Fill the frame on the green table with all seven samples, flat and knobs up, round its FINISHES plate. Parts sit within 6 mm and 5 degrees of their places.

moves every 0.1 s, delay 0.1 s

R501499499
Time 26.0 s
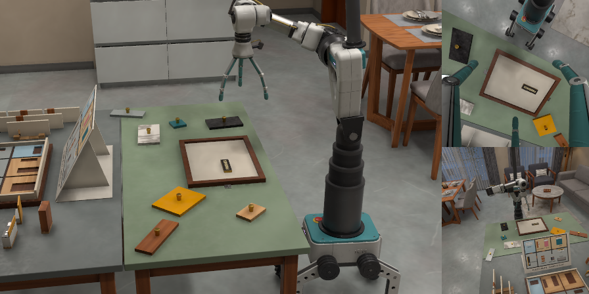C526 R518720815500600500506500400175t500404700i583548700m417548700e521663905

B501500504
B502498513
B505497527
B507495540
B509494552
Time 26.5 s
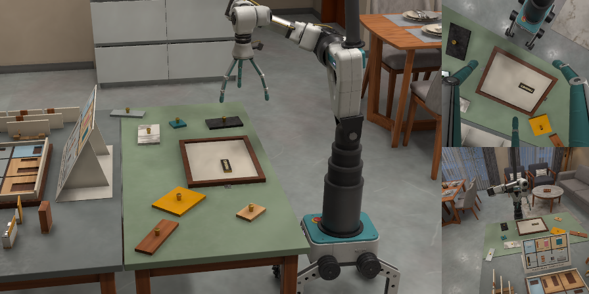C526 R517720809500600500514500401175t500404700i583548700m417548700e514663899

B511493561
B513493568
B514492573
B514492576
B514492576
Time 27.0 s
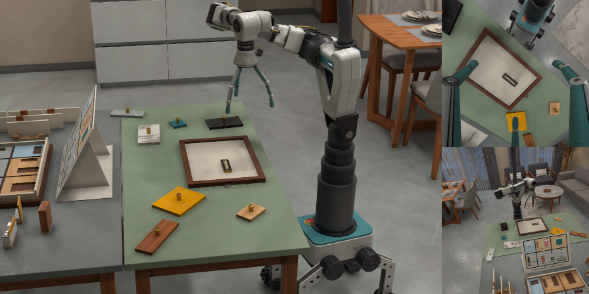C526 R521720785500600500538500408175t500404700i583548700m417548700e495663871

B513493572
B512493566
B511494559
B509494549
B507496537
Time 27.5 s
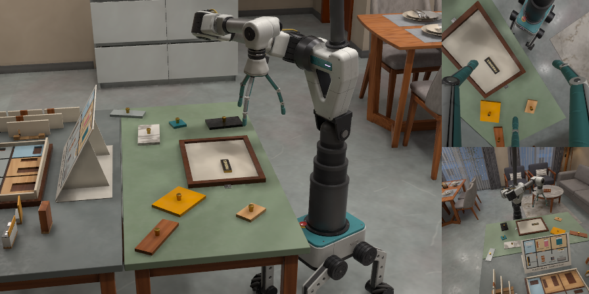C526 R529720764500600500559500419175t500404700i583548700m417548700e484663842

B504497524
B502499511
hold
hold
hold
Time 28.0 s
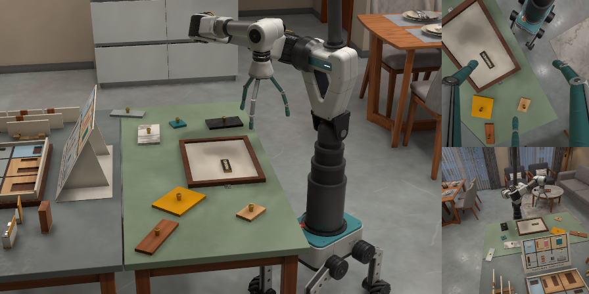C526 R531720761500600500562500422175t500404700i583548700m417548700e482663837

R500505492t500502500i498499500m502499500
R498511484t500508500i493496500m507496500
R495521471t500512500i490494500m510494500
R492528460t500511500i490495500m510495500
R490534451t500511500i491495500m509495500
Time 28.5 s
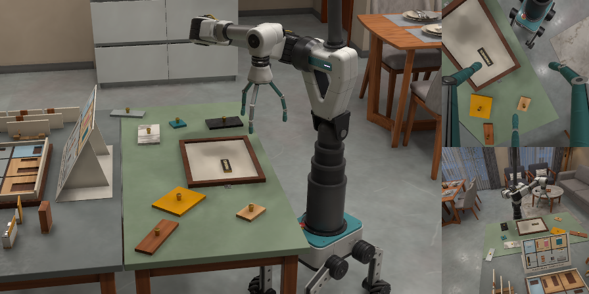C526 R530725754501600500562500422155t500416700i573542700m427542700e484666831

R489539446t500511500i491495500m509495500
R489541443t500511500i491494500m509494500
R488542443t500511500i491494500m509494500e518524461
R488542442t500511500i491494500m509494500
R488541442t500511500i490495500m510495500
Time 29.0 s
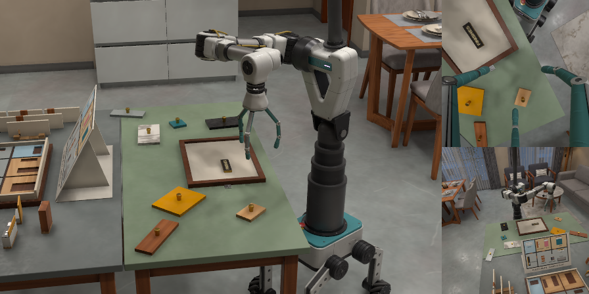C526 R525741731501600501562500422120t500434700i558533700m442533700e490676816

R488542443t500511500i490495500m510495500
R488542443t500511500i490495500m510495500
R489543447t500511500i490494500m510494500
R490542453t500512500i490494500m510494500
R493538464t500512500i490494500m510494500
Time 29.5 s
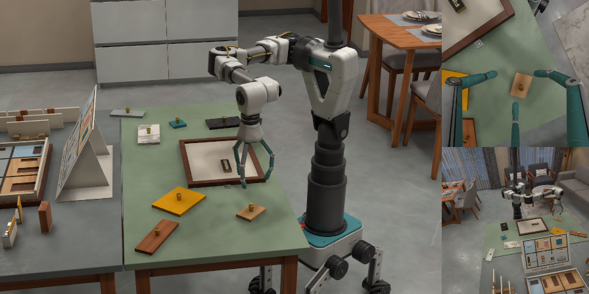C526 R520758709501600501562500422083t500453700i542524700m458524700e503687800

R496531476t500512500i490494500m510494500
R498520487t500512500i490494500m510494500e512510490
Rt500513500i489494500m511494500
Rt500511500i489494500m511494500
Rt500506500i495497500m505497500
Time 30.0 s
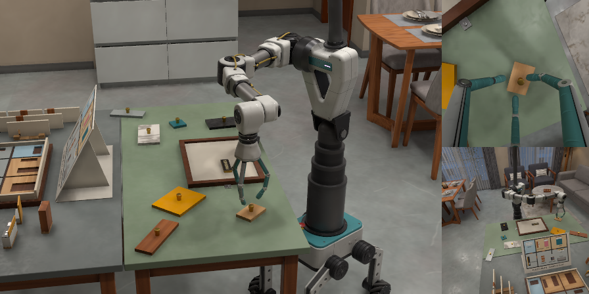C526 R519767703501600500562500422045t500474700i526515700m474515700e508691795

R502499500500500501500i495497500m505497500
Rt500505499i495497499m505497499
Rt500501500i498499500m502499500
R502500500
R507506497i501500500m499500500
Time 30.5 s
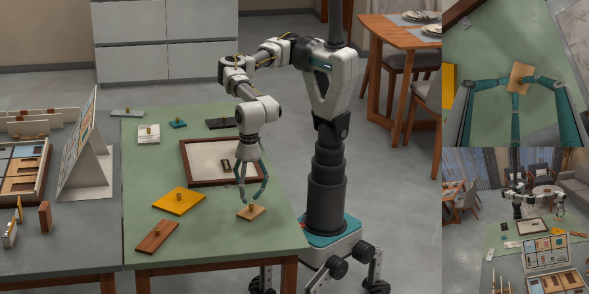C526 R519767703500600500562500422034t500477700i521512700m479512700e508691795

R511514494t500499500
R511522493
R507525496
R504520499
hold
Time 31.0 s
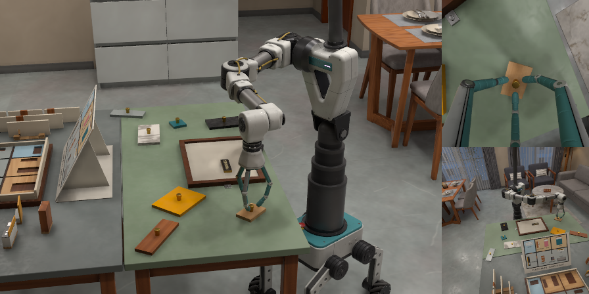C526 R522775701500600500562500422035t500476700i521512699m479512699e511695793

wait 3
R501499500
hold
Rt500503500i498499500m502499500
Rt500509500i493496500m507496500
Rt500511500i490494500m510494500
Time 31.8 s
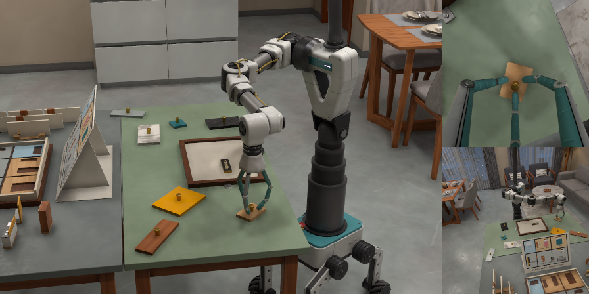C526 R522776701500600500562500422032t500478700i520511699m480511699e511696793

Rt500504499i495497499m505497499
Rt500502500i499500500m501500500
Ri500501500m500501500
Rt500505499i494497499m506497499
Rt500502500i499499500m501499500
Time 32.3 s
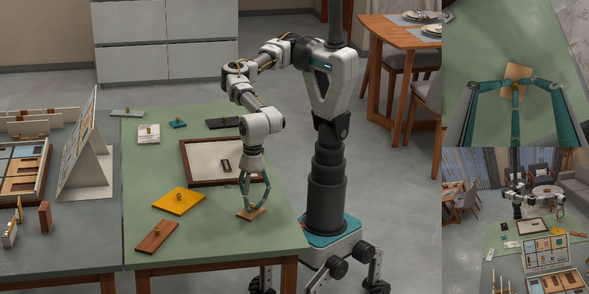C526 R522776701500600500562500422014t500487699i512507699m488507699e511696793

Rt500502500i499499500m501499500
Rt500506498i495497498m505497498
Rt500510496i489493495m511493495
Rt500510496i488492495m512493495
R501497501t500508497i488493495
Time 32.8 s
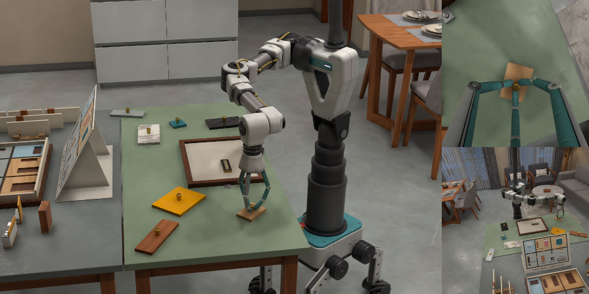C526 R522776701500600500562500422009t500490698i510506698m490506698e511696793

R501490501
R501480502
R498467509500498500500
R494460519500496500500e480477517
R486464535500491500500e465478531
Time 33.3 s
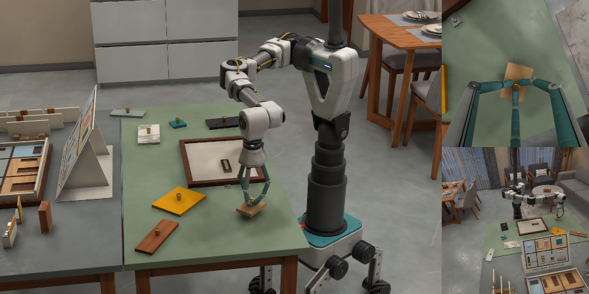C526 R521768703500600500564500423009t500490698i510506698m490506698e508692795

R480474550500486500500e454484544
R476486561500482500500e449491553
R475493566500480500500e450496559
R475497568501479499500m512494496e455499560
R475498568501479499500e460500561
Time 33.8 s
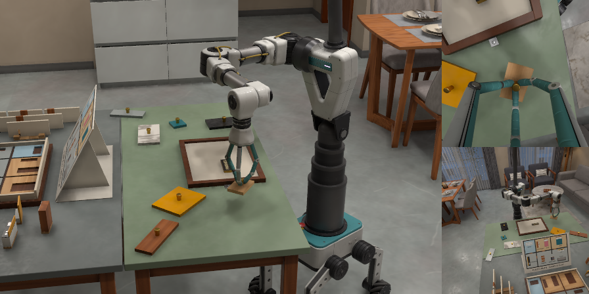C526 R511761725499600499579500439009t500490698i510506698m490506698e489687815

R475499567501479500500e465501561
R475499566501479500500e469502563
R475499566501479500500e473503564
R475499566501479500500e477502565
R475499567501479500500e481502566
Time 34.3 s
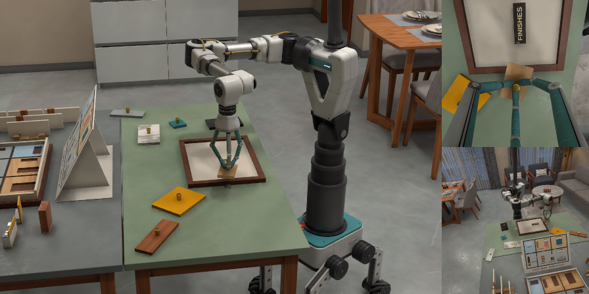C526 R500762752500600499594500465009t500490698i510506698m490506699e475687841

R475500566501480500500e485502567
R477504563501481500500e489505564
R479510556501483500500e493508558
R485517542501488500500e496511543
R490520527t500507498i487494495m512495495e498511528
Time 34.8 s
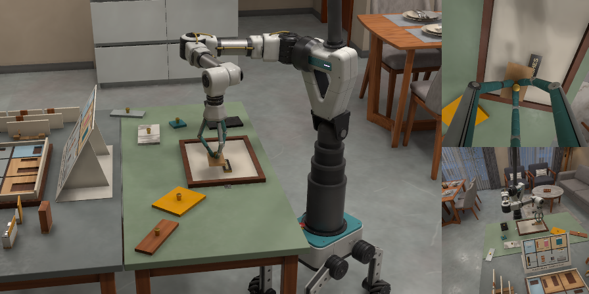C526 R491764775500600499599500489009t500490698i510506698m490506699e471689865

R496516514
hold
hold
hold
hold
hold
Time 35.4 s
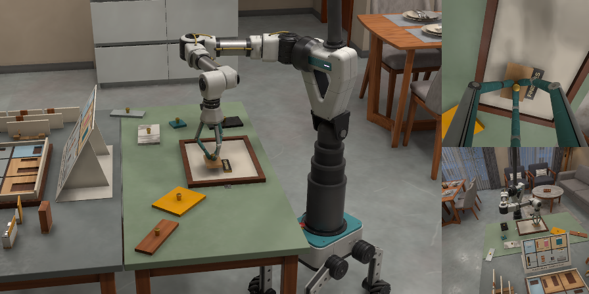C526 R489769779500600500600500491009t500490698i510507698m490506698e470691869

hold
R503498499
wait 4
R501500500500502500500
R500502500500503500500
R500505500
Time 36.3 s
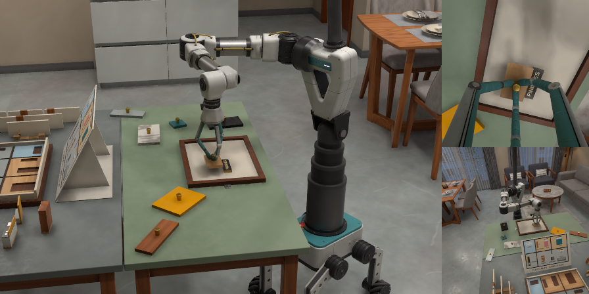C526 R490769779500600500600500490009t500490698i510507698m490506698e470691868

R501507500
R501508500
R502508500
R501508500
R502507500
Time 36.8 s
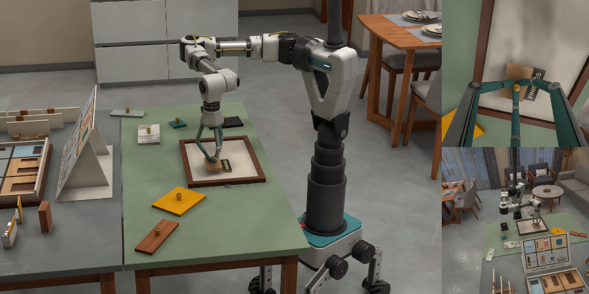C526 R489772779500600500599500488009t500490698i510507698m490506698e470693868

R504505500
R506503500
R506500500
R504499500
hold
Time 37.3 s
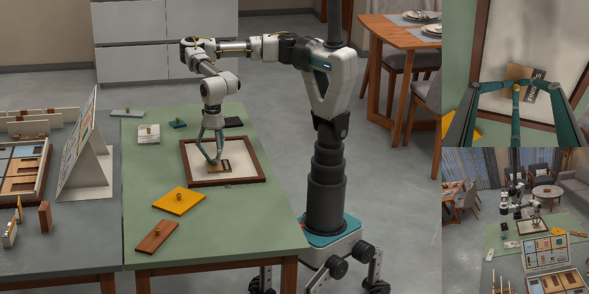C526 R490774779500600500599500488009t500490698i510507698m491506698e470694868

hold
R502499500t500503499i493497498m507498498
Rt500499500i500500501m500500501
Ri501500500m499500500
Rt500499500i501501500m499501500
Rt500499500i502501499m498501499
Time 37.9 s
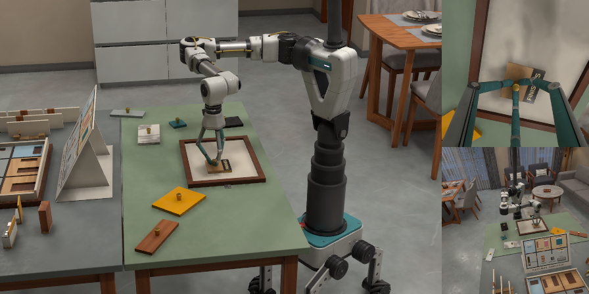C526 R491774779500600500599500488012t500488699i511507699m489507699e470694868

Rt500498500i502502500m498502500
Rt500489500i508504500m492504500
Rm492504501
Ri506503501
Rt500498501
